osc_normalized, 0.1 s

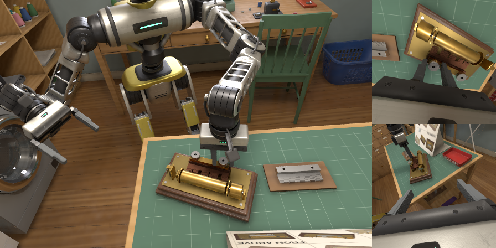R 397 -303 978, 63 59 -50, 69 -73 0, 110. L 557 40 896, 0 0 -100, -48 -88 0, 34. Base. Camera 891 -141 1413, -69 19 -70, 35 93 -10

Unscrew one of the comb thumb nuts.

[0.000, 0.000, 0.000, 0.000, 0.000, 0.000, -1.00, 0.000, 0.000, 0.000, 0.002, 0.000, -0.367, 0.38, 0.000, 0.000, 0.000]
